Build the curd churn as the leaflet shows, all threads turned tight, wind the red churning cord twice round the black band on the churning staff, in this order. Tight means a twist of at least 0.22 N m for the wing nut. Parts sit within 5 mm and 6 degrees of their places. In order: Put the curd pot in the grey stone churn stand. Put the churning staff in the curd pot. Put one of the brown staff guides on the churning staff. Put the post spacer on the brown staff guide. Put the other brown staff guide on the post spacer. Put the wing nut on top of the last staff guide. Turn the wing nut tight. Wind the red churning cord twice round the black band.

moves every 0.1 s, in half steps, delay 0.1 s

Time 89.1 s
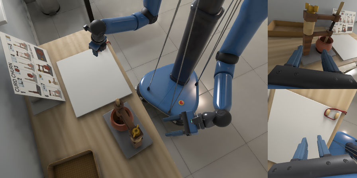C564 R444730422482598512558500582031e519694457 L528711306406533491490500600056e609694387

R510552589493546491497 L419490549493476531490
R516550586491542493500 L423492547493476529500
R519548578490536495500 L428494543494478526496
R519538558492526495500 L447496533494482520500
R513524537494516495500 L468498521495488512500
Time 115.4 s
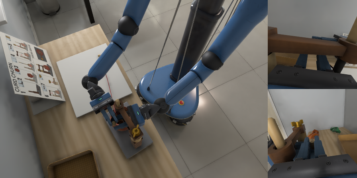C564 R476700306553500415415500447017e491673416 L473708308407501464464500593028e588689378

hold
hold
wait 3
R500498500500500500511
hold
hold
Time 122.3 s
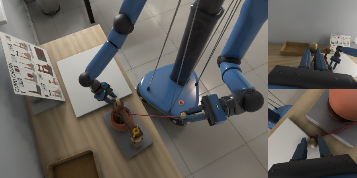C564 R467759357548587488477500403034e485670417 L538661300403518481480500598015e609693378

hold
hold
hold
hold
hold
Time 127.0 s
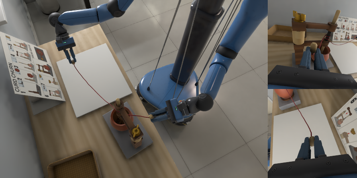C564 R412731403523576439407500464016e476679454 L515708315407533481480500598015e610695394

R550544483510500503500 L481554514504500482500
R550544483510500503500 L477548510503500486500
R550544483510502503500 L475544508503500488500
R550544485510502503500 L475542508503500488500
R548542484510502505500 L477542508503500488500
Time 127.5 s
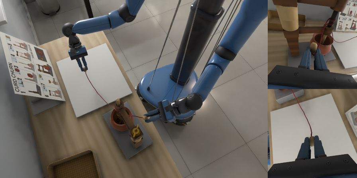C564 R426743398520582446406500465016e490686452 L509723318414547482480500598015e608694392

R546542484508502505500 L475542508503500488500
R541542488508500503500 L475538508501500488500
R527536493 L479532508501500490500
R513530495502500500500 L485524505501500494500
R504522498 L492514503
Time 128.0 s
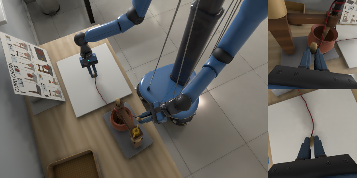C564 R437755395517586453406500466016e500690452 L503734320419556483480500598015e604694389

R502516500500500500518 L498504502500500500518
R500508500
hold
hold
hold
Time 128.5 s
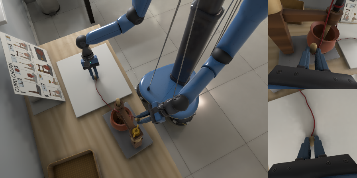C564 R437759394517586453406500466022e499690452 L501736321420557483480501598026e603694388

hold
hold
hold
hold
R502486500 L512498503
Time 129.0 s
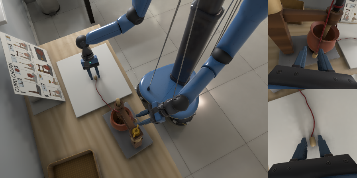C564 R437758394517586453406500466034e499690452 L501736320420557483480501598033e604694388

R502470500498500500507 L526498506502500500503
R502454500490500497500 L539494510500500502500
R502440496481500492516 L547488511497500506519
R503436494471500489500 L547474513496500518500
R503440494467500489525 L541458512495500528519
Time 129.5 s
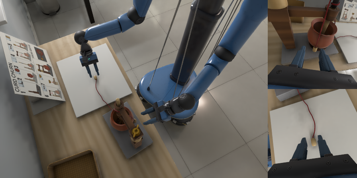C564 R438749394519582446406500466034e501690453 L509735322419555483480500598049e609695393

R503442494467500489500 L539452512493500531500
R503442494465500487509 L537450512493500533516
R503442494465500487500 L537450512493500533500
R501442494467500487509 L535452511493500533508
R501440494467500489500 L527460509496500526500
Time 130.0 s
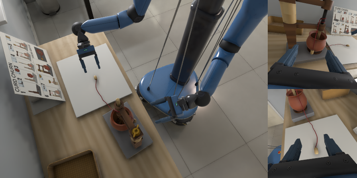C564 R438732392527558423406500467068e500690456 L521722326406529481480500598082e617694405

R502440496465500489509 L520472506496500518500
R502440496465500487500 L510486503497500510500
R500442496467500487504 L502496502500500504500
R500452498473500489500
R500464500478500494500
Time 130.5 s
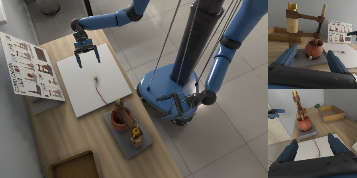C564 R439716391532528409406500467090e498690458 L525716327403514480480500598089e618694409

R502480500488500497500
hold
hold
hold
hold
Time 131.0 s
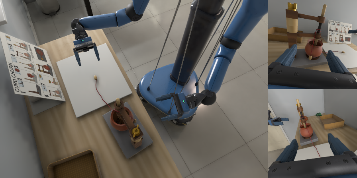C564 R439711391533518407406500467090e498690458 L525716327403514481480500598089e618694409

hold
hold
hold
hold
hold
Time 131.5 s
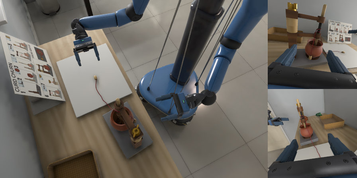C564 R439711391533518407406500467090e498690458 L525716327403514481480500598089e618694409

done
